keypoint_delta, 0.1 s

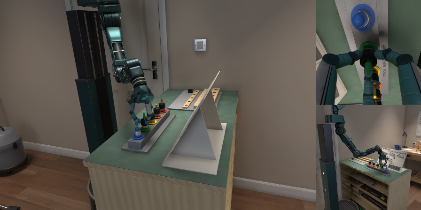R -84 382 896, 1 100 0, -51 0 86, 28, tips 0 -22 151, 19 11 151, -20 11 152. Base. Camera 1332, -2 33 94, 100 7 0

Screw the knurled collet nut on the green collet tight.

R501499500493500512506500489t500501500i499499500m501499500 B500500500
